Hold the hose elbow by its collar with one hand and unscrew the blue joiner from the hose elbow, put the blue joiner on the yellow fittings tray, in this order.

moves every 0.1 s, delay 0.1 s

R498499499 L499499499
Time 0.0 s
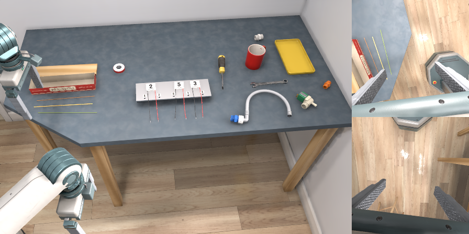C553 R441721327500600500501500600128e380668269 L381710419500600500499500400128e312670460

B501500500
B504500501
B507500502
B511499503
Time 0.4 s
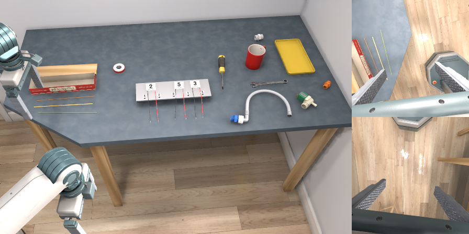C553 R442721327500600500501500600128e381668269 L382710419500600500499500400128e313670460

B515499504
B519499506
B522499507
B526499507
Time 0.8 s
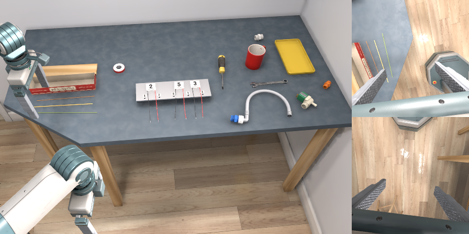C553 R448721329500600500500500600128e387668270 L387710420500600500501500400128e317670460

R499499499 B530499508
B533499509
B536498511
B539498511
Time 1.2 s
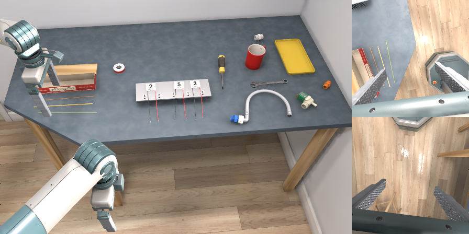C553 R461721333500600500497500600128e400668272 L398710423500600500503500400128e326670461

B542498512
B545499513
B548498514
B550498514
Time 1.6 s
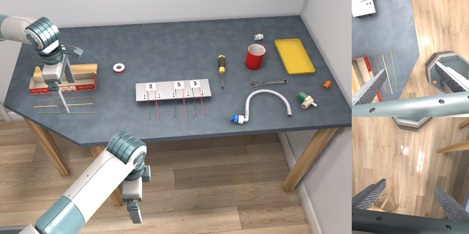C553 R478721340500600500493500600128e419668276 L411710426500600500507500400128e338670462

B553498515
B555498516
B557498516
B559498517
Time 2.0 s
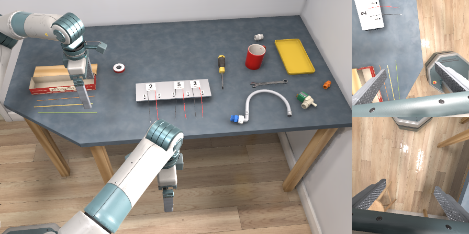C553 R499721348500600500489500599128e443668282 L429710432500600500511500401128e353670464

B561498517
B562498518
B563498518
B565497519
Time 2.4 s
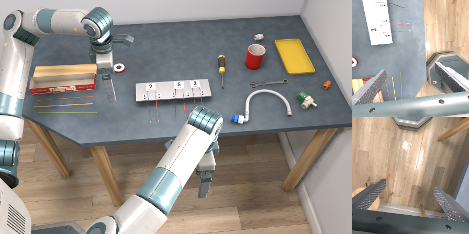C553 R523721359500600500484500599128e470668290 L448710439500600500517500401128e371670467

B566497519
B566498519
B566498519
B567498519
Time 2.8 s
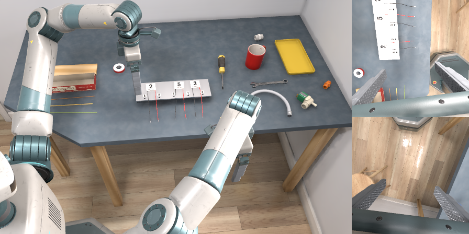C553 R548721372500600500478500598128e498668300 L469710448500600500522500402128e390670471

B567498519
B567498519
B566497519
B566497519
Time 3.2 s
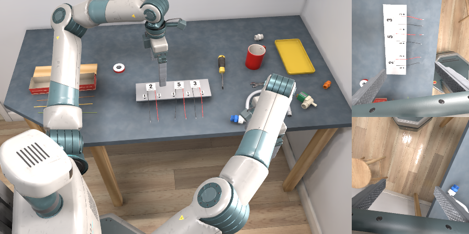C553 R572721387500600500473500596128e527668312 L489710458500600500528500404128e409670477

B565498518
B564498518
B562498518
B561498518
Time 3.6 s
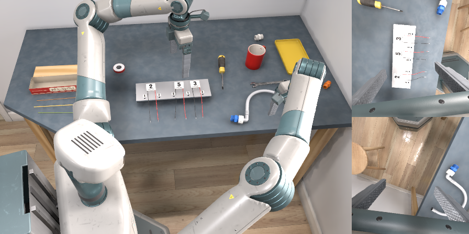C553 R595721402500600500467500595128e554668325 L508710469500600500533500406128e427670483

B559498517
B558498516
B556498516
B553498515
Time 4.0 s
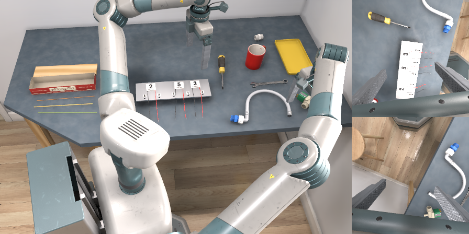C553 R615721417500600500463500593128e578668339 L524710479500600500537500407128e443670490

B551498514
B548498514
B546498514
B543498512
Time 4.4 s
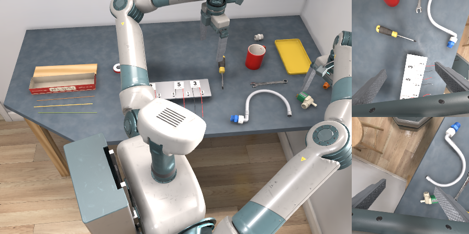C553 R631721431500600500459500591128e598668351 L538710489500600500541500409128e457670497

B540498511
B537499511
B534499510
B530499508
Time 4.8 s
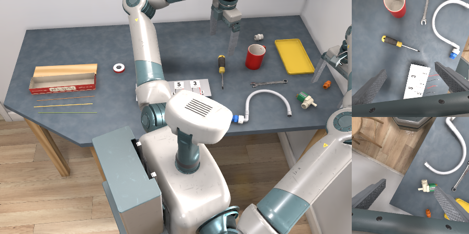C553 R643721443500600500456500590128e614668362 L549710497500600500545500410128e467670502

B526499507
B523499507
B520499506
B516499505
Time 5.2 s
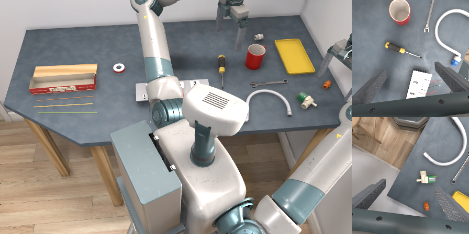C553 R651721450500600500454500589128e624668369 L555710503500600500546500411128e474670506

B512499503
B508499502
B505500501
hold
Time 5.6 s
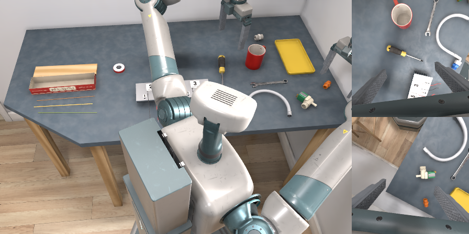C553 R655721453500600500453500588128e629668373 L558710505500600500547500412128e478670508

hold
hold
hold
hold
R494500498500501500497 L499498496499500498497
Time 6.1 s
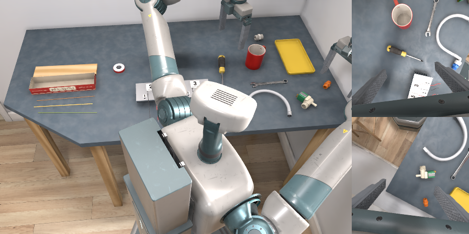C553 R655721453500600500453500588128e630668373 L558710505500600500547500412128e478670508

R486502497501503500488 L498496493497500497488e496510504
R472504495501505500500 L496494487494500493500e492520507
R460507493502508500487 L494492482492500490488e489529510
R447509492502510500500 L493490477489500487500e484534510
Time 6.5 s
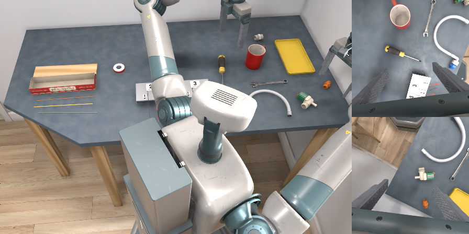C553 R651722453500600500456500590116e631666370 L558709503504600497547495412116e477673509

R440511491502511501488 L492488474488500485487e482536509
R436512490502512501500 L492487472487500484500e481537507
R435513490502513501488 L492487471486500484488e481538506
R435513490502513501500 L491486471486500484500e482537504
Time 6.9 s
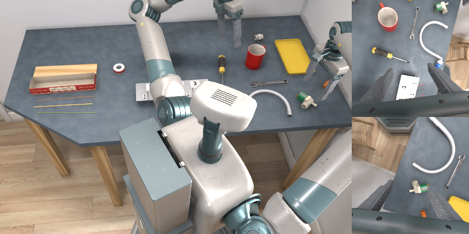C553 R631726450501600502467498594091e631658363 L556705495521596484545476414091e470685512

R435512491502513501488 L491485471486500484488e482538503
R435512490502512502500 L491485471486500484500
R435512491502513502489 L491485472486501484491
R437514491502513502500e477482506 L492486474487501485500
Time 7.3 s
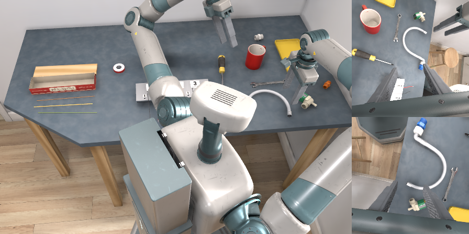C553 R609731446501600505483495598067e626651360 L553701485540586469538454420067e464698513

R438516491502513501496 L493487477489500487497
R441520491502513501500 L494490483491500490500
R445524492502513501500 L496492488494500493500
R453527493502512501500 L498495493
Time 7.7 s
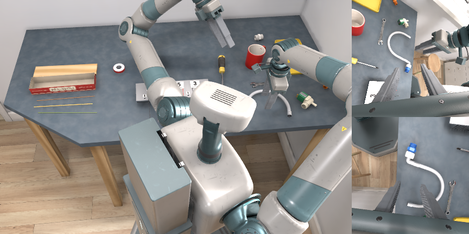C553 R587736443501600507499493600052e617644362 L551696478553574459529438427055e457708512

R460527494502511501500e473492515
R470522494502509501500
R479515495502506501500
R489508497501503501500
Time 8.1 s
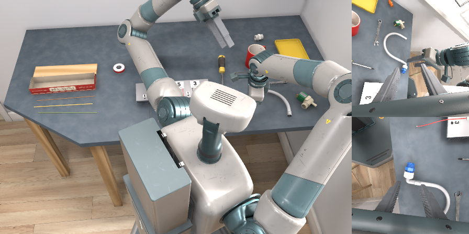C553 R572746441502600509513491599052e607641367 L550696476556571457526435428055e456710512

hold
hold
hold
hold
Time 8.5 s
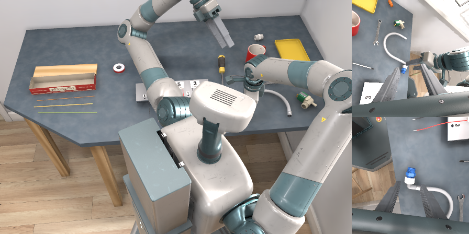C553 R570748440501600510516490598052e605640368 L551695476555571457526435428055e456710512

hold
hold
R499498499 L500499498
R499498498 L499498497
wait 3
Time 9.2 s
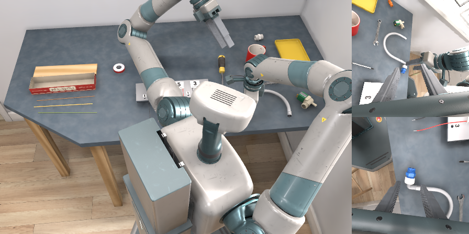C553 R570748440501600510515490598052e605640368 L550695476555571457526435428055e456710512

hold
R500505499500500500497
R500513500
R500525500500501499494
R501533501500501499493
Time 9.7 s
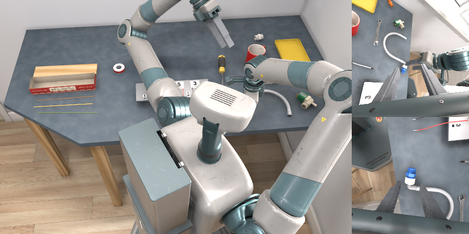C553 R570750440501600510515490598049e605641369 L550695476555571457526435428055e456710512

R501535501
R501530501
R500521501e506515512
R500513500e509514508
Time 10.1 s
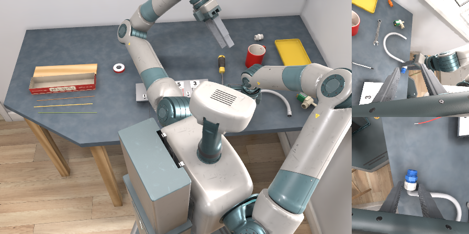C553 R570761441502600509516490598042e604645375 L550695476555571457526435428055e457710512

Re508510505
R500502499
hold
hold
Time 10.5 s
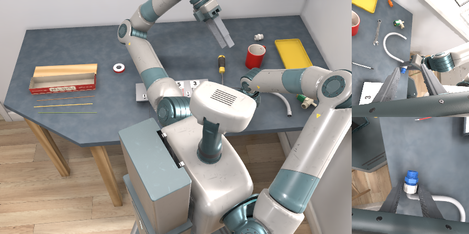C553 R570765441502600510516490598042e607649376 L550695476555571457526435428055e457709512

R500499499501500500460
R500499499501500500460
R500499499500500500465
hold
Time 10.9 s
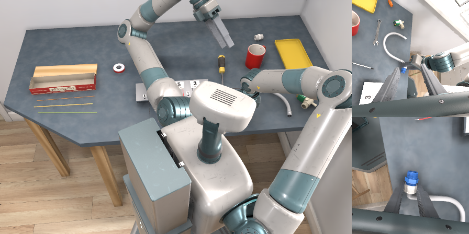C553 R570765441502599510516490598032e607648376 L550695476555571457526435428055e456710512

hold
hold
R499496499
R499492499501501501500
R500485499500501504500
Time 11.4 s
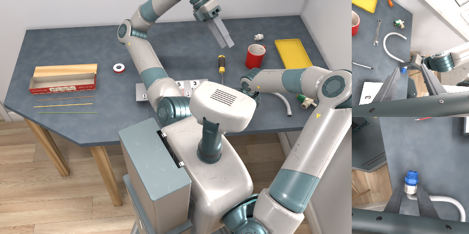C553 R570765441502600510516490598032e607649376 L550695476555571457526435428055e456710512

R501479501498502508500 L500500498
R503473504496502513500 L502501497
R504471506495503518500 L505503495499499500497
R506469507495503521500 L508506491499499499500
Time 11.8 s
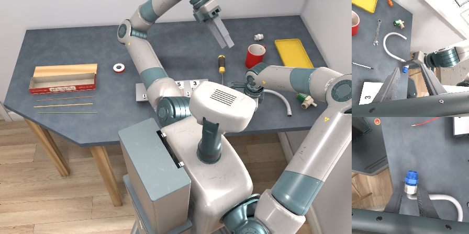C553 R570758442494600508519494598032e614651373 L550695476556571457526435428055e456710512

R506469508494503522500 L512509487500498499500
R506468508494503522500 L515511483500498499500
R505468509494503523500 L517513482500497499500
R505467509494503523500e522533501 L518514481500497499500
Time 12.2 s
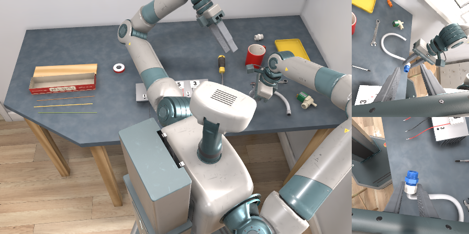C553 R573748445469595501522507597032e628662370 L555699472557570457527435429052e457710512

R506467509494503523500 L518515481500497499496
R506467509494503522500 L519514481500497499500
R506467509494503522500 L518514481499497499496
R506468508494503521500 L517513482500497499500
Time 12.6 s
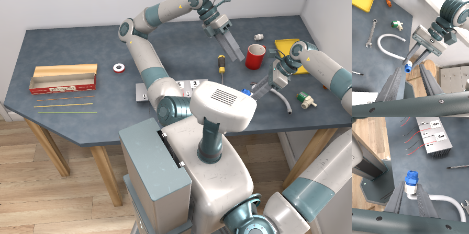C553 R575736449445583495522521595032e635673370 L561704466559570459529435430048e458709512

R506470507495503520500 L515512484500497499500
R504477505496502515500 L512508487500498499500
R503484503498501511500 L508505490
R501491501 L504502494
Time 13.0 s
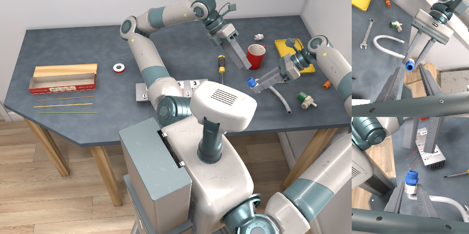C553 R577726452426567492519532593032e638683373 L567709461561569461531434431047e460707513

hold
R499498499
hold
hold
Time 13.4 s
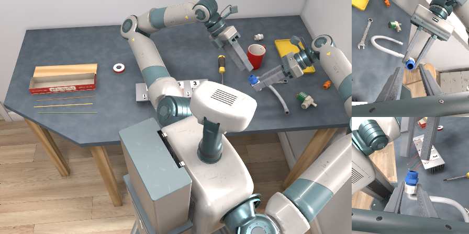C553 R577724453423564491518534592032e638684374 L569709460561569461531434432047e460706513

L502503497
L505507495501500499500
L510513491502501499500
L513517489502501498497
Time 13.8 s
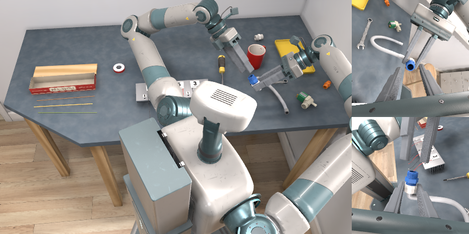C553 R577724453423564491518534592032e638684374 L570711459562569462531434431047e460706513

L515518487502501499500
L514517488
L511512491501500499500
L507508494
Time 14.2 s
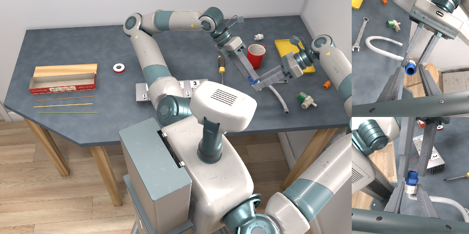C553 R577724453423564491518534592032e638684374 L575718456562569462529435430044e463705514

hold
hold
L500499498
L500499498500500500497
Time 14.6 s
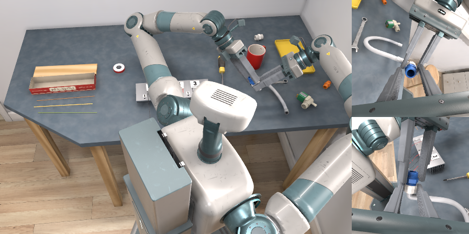C553 R577724453423564491518534592032e638684374 L576719455562569463529435430044e464704514

hold
hold
L499499499500500500477
hold
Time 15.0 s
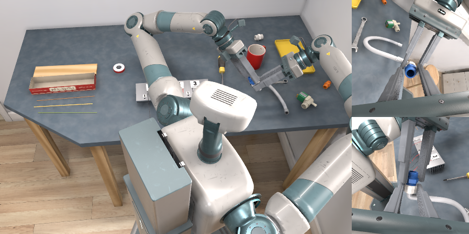C553 R577724453423564491518534592032e638684374 L577719455562569462529435430029e464704514

hold
hold
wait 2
L500499499487485509500
L499499499472469518500
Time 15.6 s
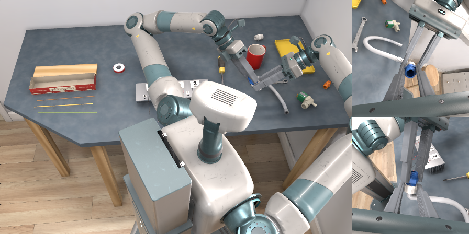C553 R577724453423564491518534592032e638684374 L577719455562568462529435430028e464704514

L499499499461456525500
R500499499501501500500 L499499499458453527500
L499499499458453527500
L500499499459453527500
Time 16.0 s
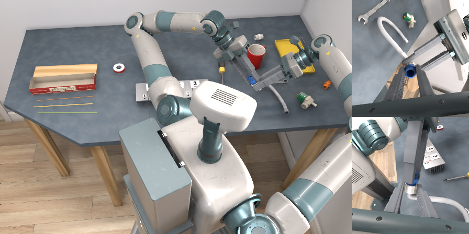C553 R577724453423564491518535592032e638684374 L576719455562569462566428479028e464704514

L500499499459453526500e498499499
L499499499459453526500
L499498499459453526500
L499498499459453526500
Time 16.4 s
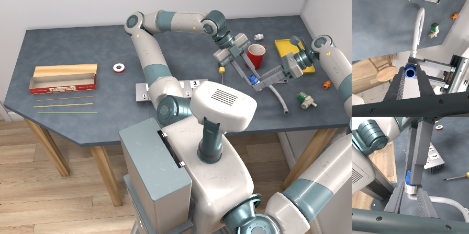C553 R577724453423564491518534592032e638685374 L577719455562569462576460551028e464704514

L499499499459453526500
L499499499459453526500
L499499499458453526500
L499499499459453526500e498500499
